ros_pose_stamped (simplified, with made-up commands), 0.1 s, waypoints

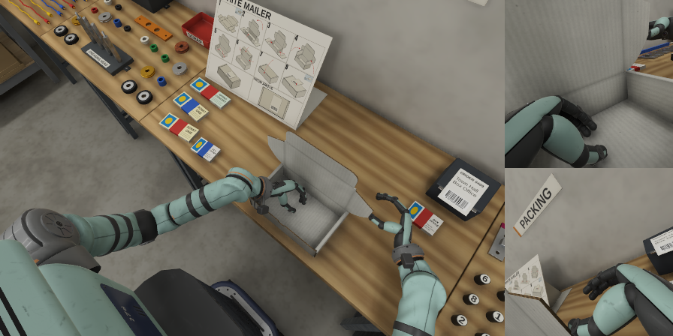R 592 -130 973, 1 99 -14, 100 -1 0, 38, tips 12 14 104, 18 65 105, 4 65 105. L 501 29 868, 3 -57 -82, -99 8 -9, 23, tips 12 -21 105, 17 -57 105, 3 -57 105. Base. Camera 238 -137 1678, 29 38 -88, 69 -72 -8
right_pose: {position: {x: 0.5916, y: -0.1296, z: 0.9733}, orientation: {x: -0.538, y: -0.531, z: -0.466, w: 0.460}}
right_gripper: {position: 0.0383}
right_thumb: {thumb_x: 0.0125, thumb_y: 0.0141, thumb_z: 0.1042}
right_index: {index_x: 0.0175, index_y: 0.0650, index_z: 0.1054}
right_middle: {middle_x: 0.0039, middle_y: 0.0652, middle_z: 0.1047}
left_pose: {position: {x: 0.5008, y: 0.0288, z: 0.8683}, orientation: {x: 0.636, y: -0.711, z: 0.235, w: 0.189}}
left_gripper: {position: 0.0229}
left_thumb: {thumb_x: 0.0124, thumb_y: -0.0213, thumb_z: 0.1046}
left_index: {index_x: 0.0173, index_y: -0.0570, index_z: 0.1055}
left_middle: {middle_x: 0.0034, middle_y: -0.0567, middle_z: 0.1051}
base: {forward: 0.0000, left: 0.0000, turn_left: 0.000}

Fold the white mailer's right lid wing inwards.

right_pose: {position: {x: 0.5706, y: -0.1236, z: 0.9746}, orientation: {x: -0.533, y: -0.534, z: -0.469, w: 0.459}}
right_gripper: {position: 0.0390}
right_thumb: {thumb_x: 0.0134, thumb_y: 0.0132, thumb_z: 0.1039}
right_index: {index_x: 0.0174, index_y: 0.0656, index_z: 0.1053}
right_middle: {middle_x: 0.0039, middle_y: 0.0653, middle_z: 0.1047}
left_pose: {position: {x: 0.4993, y: 0.0285, z: 0.8573}, orientation: {x: 0.635, y: -0.712, z: 0.223, w: 0.198}}
left_gripper: {position: 0.0254}
left_thumb: {thumb_x: 0.0122, thumb_y: -0.0213, thumb_z: 0.1046}
left_index: {index_x: 0.0173, index_y: -0.0571, index_z: 0.1055}
left_middle: {middle_x: 0.0005, middle_y: -0.0638, middle_z: 0.1091}
base: {forward: 0.0002, left: 0.0000, turn_left: 0.000}
